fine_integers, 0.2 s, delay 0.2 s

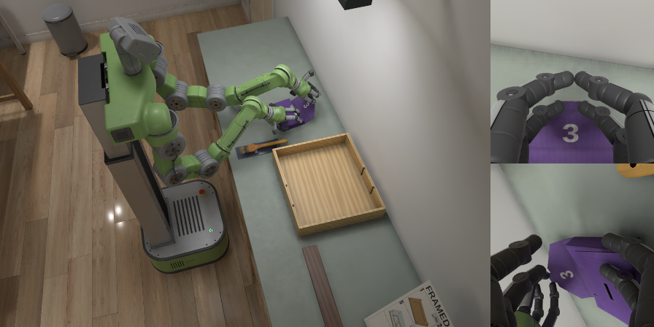R 622 -29 61, 74 9 -67, -66 31 -69, 60, tips 18 -38 147, 18 38 146, -18 38 147, -18 -38 147. L 765 79 78, 68 8 -73, 12 -99 0, 0, tips 18 9 145, 18 -6 144, -18 -15 147, -18 14 147. Base. Camera 197 -1199 1429, 10 59 -80, 97 -25 -7
62174,-2921,6115,-14234,18880,-5296,6042,1842,-3808,14664,1842,3834,14644,-1842,3820,14670,-1842,-3800,14654,76505,7881,7766,-28759,-1685,-11375,0,1842,950,14457,1842,-620,14411,-1842,-1545,14667,-1842,1447,14673,0,0,0

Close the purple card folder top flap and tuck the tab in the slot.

62202,-2883,5595,-14279,18905,-5367,6187,1842,-3790,14663,1842,3923,14648,-1842,4876,14743,-1842,-3828,14657,75092,7692,9105,-28319,-1683,-12405,0,1842,478,14294,1842,-83,14111,-1842,-142,14063,-1842,54,14073,4,-10,2
